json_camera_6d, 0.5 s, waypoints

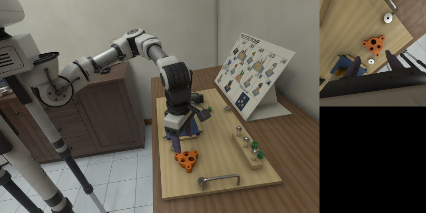R 76 110 579, 16 84 52, -53 52 -67, 72. Base. Camera 504, -17 -84 -52
{"arm": {"position": [0.076, 0.110, 0.579], "rotation": [0.832, 0.166, -0.529, -0.530, 0.518, -0.671], "gripper": 0.072}, "base": [0.000, 0.000, 0.000]}

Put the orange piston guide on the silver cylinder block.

{"arm": {"position": [0.083, 0.151, 0.591], "rotation": [0.838, 0.154, -0.523, -0.520, 0.517, -0.680], "gripper": 0.072}, "base": [0.000, 0.000, 0.000]}
